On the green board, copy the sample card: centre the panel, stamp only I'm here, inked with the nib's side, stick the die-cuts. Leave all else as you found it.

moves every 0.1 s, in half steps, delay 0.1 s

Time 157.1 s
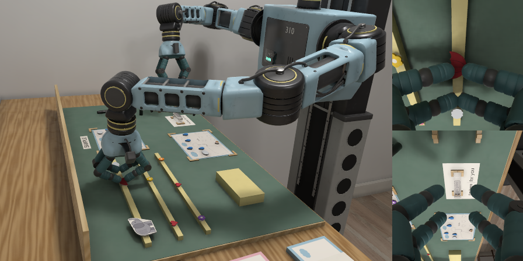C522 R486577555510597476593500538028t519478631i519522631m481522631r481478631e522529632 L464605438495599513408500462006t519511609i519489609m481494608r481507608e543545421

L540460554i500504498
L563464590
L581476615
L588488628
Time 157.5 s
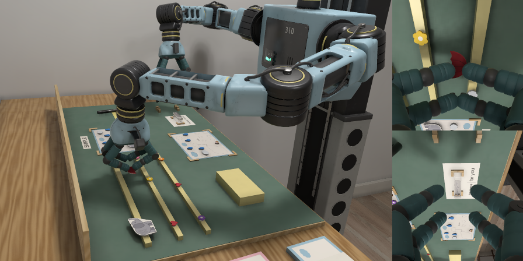C522 R486577555510597476593500538028t519478631i519522631m481522631r481478631e522529633 L471599448494599512408499462006t519512609i519490609m481494608r481507608e547545415

L591496633
L591500633
L591498633
L593502632503498497500
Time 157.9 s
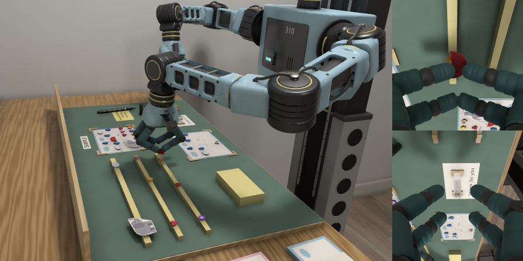C522 R486577555510597476593499538028t519478631i519522631m481522631r481478631e522529632 L484598468494599512408499462006t519512609i519490609m481494608r481507608e548547415

L591514631
L585528622
L566538596501500499500
L546538565
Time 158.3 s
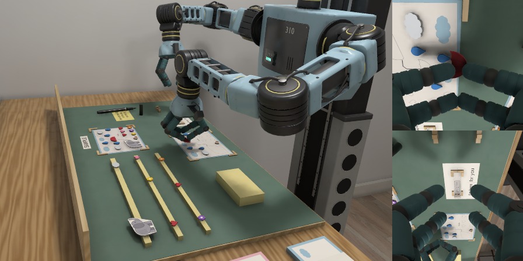C522 R486577555510597476593500538028t519478631i519522631m481522631r481478631e522529632 L500601493494599512408499461006t519512609i519490609m481494608r481507608e544552422

L526528533
hold
hold
hold
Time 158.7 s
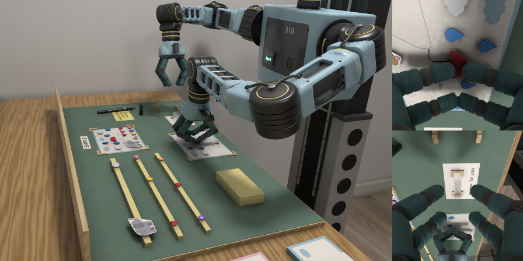C522 R486577555510597476593500538028t519478631i519522631m481522631r481478631e522529632 L505606499495599512408500461006t519512609i519490609m481494608r481507608e544554424

hold
L500502500
L500506500500498500500
L500508500
L501508501
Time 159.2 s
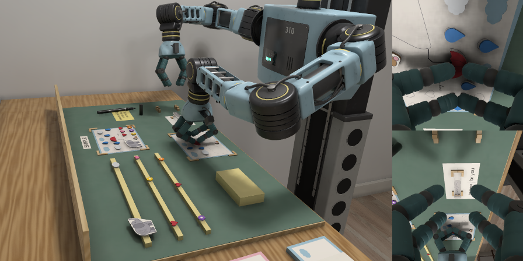C522 R486577555510597476593500538028t519478631i519522631m481522631r481478631e522529632 L504607499495599512408500460006t519512609i519490609m481494608r481507608e544555425

hold
L503502500
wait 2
Lt500499499i500502499m500501499r500499499
L501498499t500500501i500500501m500501500r500501500
L501494499t500502500i500498500m500498500r500502500
